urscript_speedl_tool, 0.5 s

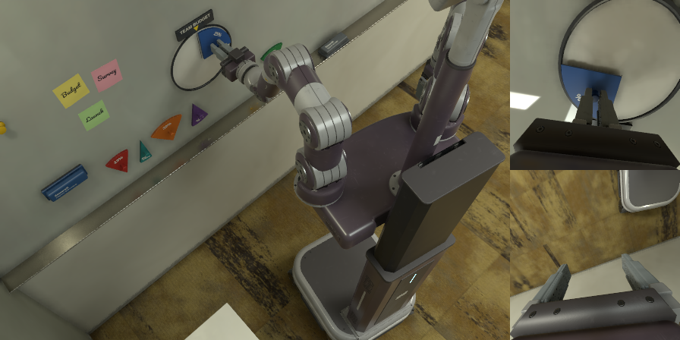R 548 1378 1145, 0 100 0, -87 0 -49, 94. L -174 1060 1074, -66 0 76, -76 1 -66, 14. Base. Camera 2237, -5 86 52, 100 6 0

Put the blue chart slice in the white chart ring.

speedl(in_tool([0.000, 0.000, 0.000, 0.00, 0.00, 0.00]), a=5) # right
rq_move(0) # right
speedl(in_tool([0.001, -0.001, 0.004, -0.02, 0.00, 0.00]), a=5) # left
rq_move(221) # left
set_base([0.000, 0.000, 0.000])
